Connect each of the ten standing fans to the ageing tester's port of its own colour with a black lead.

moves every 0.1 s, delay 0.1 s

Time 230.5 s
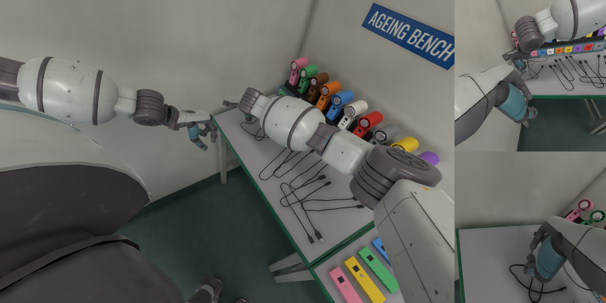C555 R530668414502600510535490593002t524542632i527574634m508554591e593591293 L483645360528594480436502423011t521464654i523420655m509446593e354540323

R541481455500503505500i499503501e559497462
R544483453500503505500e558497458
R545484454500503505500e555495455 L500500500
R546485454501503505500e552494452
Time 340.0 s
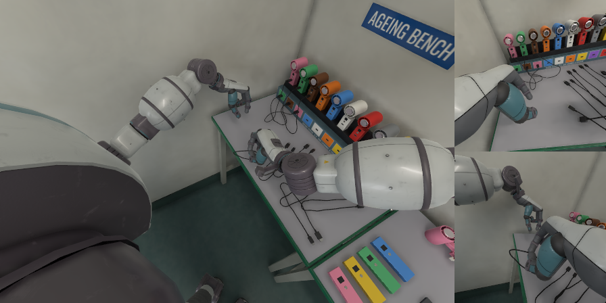C555 R523642353460585533514470594000t524547633i528563635m509556578e636550271 L516652408524594475423502436012t521465653i523419655m509446593e409626324

R531461506500531514500e512507482 L509502493500501500500
R534463508500531513500e509507485 L519504487500503500500
R536466510500531513500e507507489 L530506479500505500500
R538468511500531513500e505507492 L537508474500506500500
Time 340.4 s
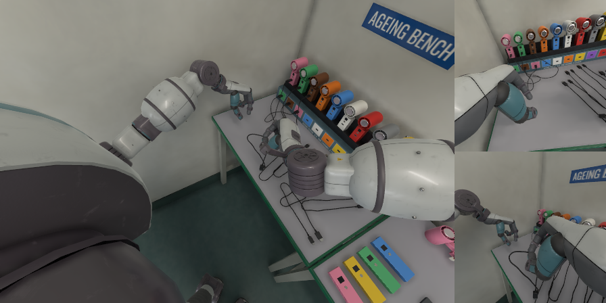C555 R536626355462578549557478579000t524547633i528563635m509556578e641552265 L521653405523594474422502438012t521465653i523419655m509446593e412628324

R538471512500531513500e503511494 L543511469500507501500
R537471512500530512500e502523490 L545509469500507500500
R532476511500525511500e500530490 L541508472500506500500
R527483509500521509500e498534491 L533507476500505500500
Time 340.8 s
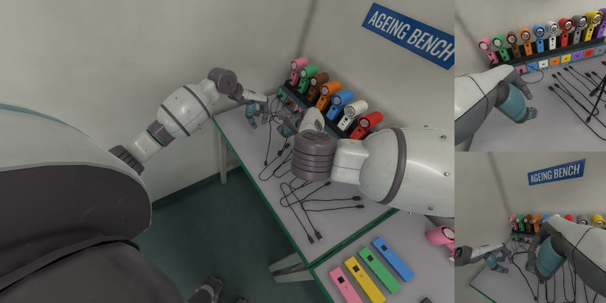C556 R551614359472573562587492549000t524547633i528563635m509556578e642560260 L538657393520594472416502445012t521465653i523419655m509446593e422632324

R520488508500515506500e497525496 L523505483500504500500
R514491507500510504500 L516502489
L507502495
R502498502501502500500
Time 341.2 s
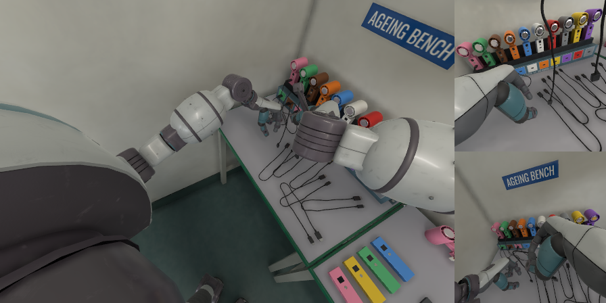C555 R558610362477571566594500533000t524547633i528563635m509556578e641565259 L546659386519594471414502449012t521465653i523419655m509446593e426634324

hold
hold
L500500500500501500500
hold
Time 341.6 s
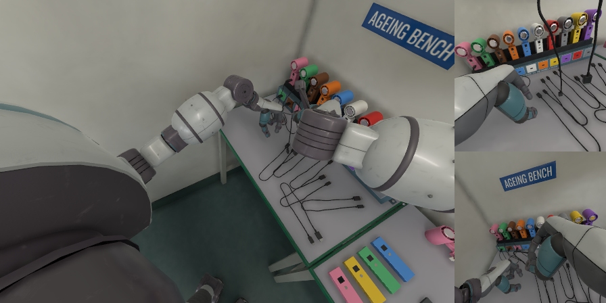C555 R559609362478571567595500531000t524547633i528563635m509556578e641566259 L547659386519594471414502449012t521465653i523419655m509446593e426634323

hold
hold
hold
hold
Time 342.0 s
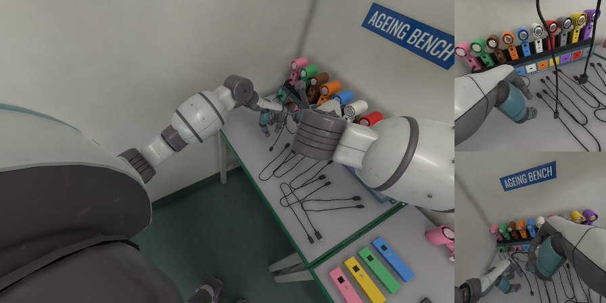C555 R559609362478571567595500531000t524547633i528563635m509556578e641566259 L547659386519594471413502450012t521465653i523419655m509446593e426634324

hold
hold
hold
hold
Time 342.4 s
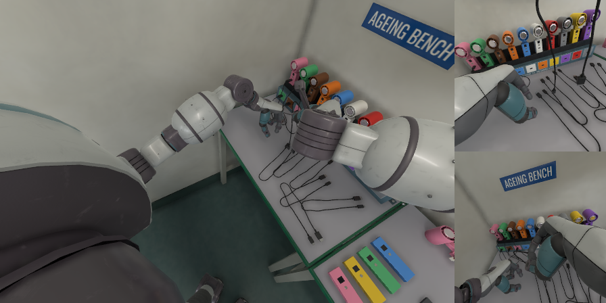C555 R559609362478571567595500531000t524547633i528563635m509556578e641566259 L547659386519594471413502450012t521465653i523419655m509446593e426634324

hold
hold
hold
hold
